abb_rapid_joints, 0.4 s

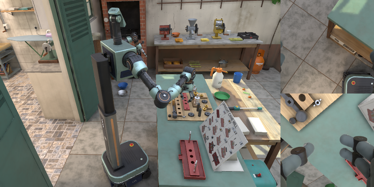R joints 5 59 115 63 -107 91, 410 -420 252, 0 0 -100, 36 -93 0, 38, tips 0 -28 145, 12 27 146, -12 27 146. L joints 13 62 102 -119 83 -79, 543 490 309, 44 0 -90, 0 -100 0, 126, tips 0 75 145, 12 -74 147, -12 -74 147. Torso joints 880. Base. Camera -480 -1345 1100, 39 75 -53, 87 -49 -4
T_ROB_R: MoveAbsJ [4.8,59.0,115.1,63.3,-107.1,91.2], vmax, fine, tool0;
T_ROB_R: g_MoveTo 37.9;
T_ROB_R: Set_thumb [0.0,-28.4,145.4];
T_ROB_R: Set_index [11.5,26.6,146.2];
T_ROB_R: Set_middle [-11.5,26.6,146.2];
T_ROB_L: MoveAbsJ [13.4,62.5,102.1,-119.2,83.0,-79.2], vmax, fine, tool0;
T_ROB_L: g_MoveTo 126.1;
T_ROB_L: Set_thumb [0.0,75.1,145.4];
T_ROB_L: Set_index [11.5,-74.1,146.5];
T_ROB_L: Set_middle [-11.5,-74.1,146.5];
Set_torso [880.2];
Set_base [0.0,0.0,0.0];

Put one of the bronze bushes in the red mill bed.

T_ROB_R: MoveAbsJ [4.5,59.5,115.1,63.6,-106.6,91.3], vmax, fine, tool0;
T_ROB_R: g_MoveTo 38.1;
T_ROB_R: Set_thumb [0.0,-27.9,145.1];
T_ROB_R: Set_index [11.5,26.9,146.2];
T_ROB_R: Set_middle [-11.5,26.9,146.2];
T_ROB_L: MoveAbsJ [13.4,62.4,102.3,-119.4,83.1,-79.0], vmax, fine, tool0;
Set_base [-10.3,59.0,12.0];
